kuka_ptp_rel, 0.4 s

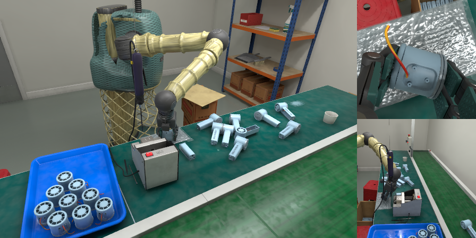R joints 100 -2 -74 115 -103 89 -30, 440 -596 41, -6 34 -94, 98 18 0, 55. Torso joints 527. Camera 721 -1447 672, -22 82 -52, 96 28 2

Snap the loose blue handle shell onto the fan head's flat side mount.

PTP_REL {A1 1.17, A2 0.32, A3 -1.29, A4 -0.65, A5 -1.70, A6 0.78, A7 0.28}
GRIP(65.5)
